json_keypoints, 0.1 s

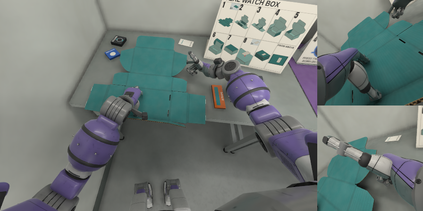R 558 -176 894, -1 84 -54, 99 -6 -12, 41, tips 123 19 41, 28 110 121, 5 40 64, -10 37 59. L 416 56 869, 13 -3 -99, -97 21 -14, 96, tips 17 6 123, 21 -104 125, 4 -106 125, -13 -107 121. Base. Head -6 60. Camera 101 -7 1389, 50 -5 -87, -10 -99 0
{"right": {"points": [559.4, -277.2, 958.5, 528.0, -174.0, 897.8, 588.5, -177.8, 890.8], "thumb": [123.3, 18.8, 41.4], "index": [28.3, 109.8, 121.5], "middle": [5.2, 39.7, 64.1], "ring": [-9.7, 37.3, 59.1]}, "left": {"points": [399.9, 60.4, 987.9, 360.1, 68.4, 861.0, 472.0, 44.1, 877.1], "thumb": [16.5, 5.7, 122.9], "index": [20.5, -104.0, 124.8], "middle": [4.4, -105.9, 125.2], "ring": [-12.5, -107.0, 121.4]}, "base": [0.0, 0.0, 0.000], "head": [-0.101, 1.050]}

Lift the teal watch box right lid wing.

{"right": {"points": [559.8, -277.3, 958.9, 528.6, -174.1, 898.0, 589.1, -177.9, 891.1], "thumb": [123.5, 18.9, 41.8], "index": [28.8, 110.5, 121.0], "middle": [5.2, 39.7, 64.0], "ring": [-9.7, 37.3, 59.0]}, "left": {"points": [404.3, 59.9, 981.4, 358.9, 68.5, 856.4, 471.7, 44.1, 867.5], "thumb": [18.0, 8.2, 123.0], "index": [20.6, -105.5, 124.6], "middle": [4.8, -107.1, 125.6], "ring": [-12.3, -107.3, 121.2]}}
